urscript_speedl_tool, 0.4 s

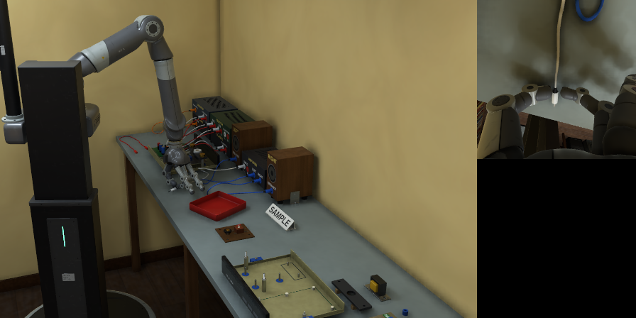R -260 1047 2387, 2 99 -11, 74 -8 -67, 13, tips 0 -19 158, 30 123 159, 0 17 160, -30 125 157. Base. Camera 1860, 0 36 93, 100 0 0

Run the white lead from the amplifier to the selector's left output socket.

speedl(in_tool([0.001, -0.001, 0.015, 0.00, 0.00, 0.00]), a=5)
rq_move(255)
set_thumb([0.000, 0.010, 0.000])
set_index([0.000, 0.000, 0.000])
set_middle([0.000, -0.013, 0.000])
set_ring([0.000, 0.000, 0.000])
set_base([0.000, 0.000, 0.000])
